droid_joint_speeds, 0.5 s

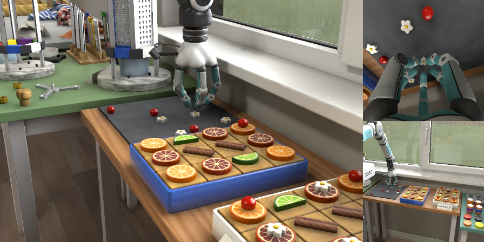R joints -3 71 71 0 37 -9, 684 30 52, 0 0 -100, 98 20 0, 30, tips 0 -23 146, 22 -7 146, 13 18 146, -13 19 146, -22 -7 146. Torso joints 802. Base. Camera 211 -940 400, 38 85 -35, 91 -41 -1

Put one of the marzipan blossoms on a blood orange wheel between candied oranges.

[0.00, 0.11, -0.08, 0.00, -0.03, 0.00, 0.82, 0.000, 0.000, 0.000, 0.000, 0.000, 0.000, -0.002, -0.002, 0.000, 0.002, -0.002, 0.000, 0.002, 0.000, 0.000, 0.000, 0.000, 0.000, 0.000]
